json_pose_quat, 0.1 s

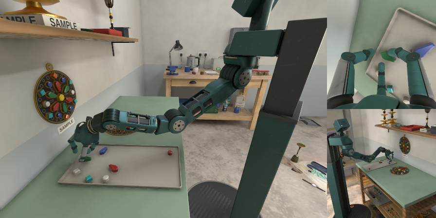R 461 589 43, 35 26 -90, -73 -53 -43, 38, tips 0 -28 152, 23 14 152, -24 14 153. Base. Camera -153 714 478, 63 -66 -40, -72 -69 0
{"arm": {"position": [0.461, 0.589, 0.043], "rotation": [0.199, -0.870, 0.439, -0.099], "gripper": 0.038, "thumb": [0.000, -0.028, 0.152], "index": [0.023, 0.014, 0.152], "middle": [-0.024, 0.014, 0.153]}, "base": [0.000, 0.000, 0.000]}

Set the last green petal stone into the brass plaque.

{"arm": {"position": [0.464, 0.591, 0.032], "rotation": [0.203, -0.871, 0.436, -0.098], "gripper": 0.039, "index": [0.024, 0.014, 0.152]}}
